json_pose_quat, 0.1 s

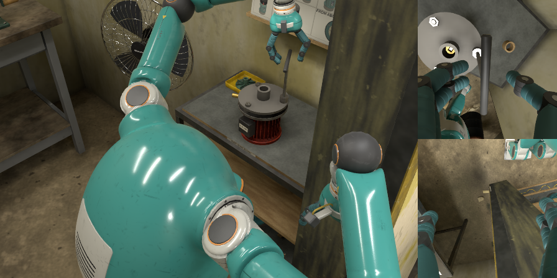R 182 -344 301, 0 0 -100, 0 100 0, 126, tips 0 -75 146, 12 74 147, -12 74 147. L 526 207 317, 11 -12 -99, 67 -73 17, 48, tips 0 33 145, 12 -32 147, -12 -32 146. Base. Camera -272 -660 1024, 38 64 -66, 85 -53 -3
{"right": {"position": [0.182, -0.344, 0.301], "rotation": [0.001, 0.000, 1.000, 0.000], "gripper": 0.126, "thumb": [0.000, -0.075, 0.146], "index": [0.012, 0.074, 0.147], "middle": [-0.012, 0.074, 0.147]}, "left": {"position": [0.526, 0.207, 0.317], "rotation": [0.078, 0.929, 0.361, 0.030], "gripper": 0.048, "thumb": [0.000, 0.033, 0.145], "index": [0.012, -0.032, 0.147], "middle": [-0.012, -0.032, 0.146]}, "base": [0.000, 0.000, 0.000]}

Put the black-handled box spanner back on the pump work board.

{"left": {"position": [0.522, 0.205, 0.317], "rotation": [0.078, 0.928, 0.363, 0.030], "thumb": [0.000, 0.033, 0.146], "index": [0.012, -0.031, 0.147], "middle": [-0.012, -0.031, 0.147]}}
